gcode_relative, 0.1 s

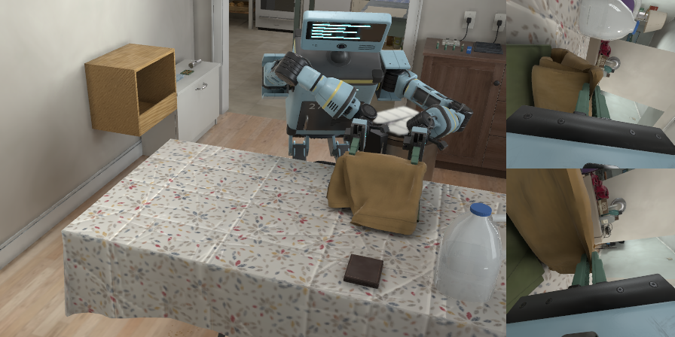R 693 -33 922, 89 -35 -28, 26 -10 96, 7. L 757 153 920, 90 -34 -28, 26 -10 96, 7. Base. Camera 2301 -436 1690, -89 4 -45, 4 100 2

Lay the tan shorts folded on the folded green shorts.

T1 G91 G1 X-4.5 Y1.7 Z-2.9 A0.3 B0.4 C0.0 S4.1
T2 G91 G1 X-3.7 Y2.1 Z-3.4 A0.1 B0.2 C0.0 S5.8
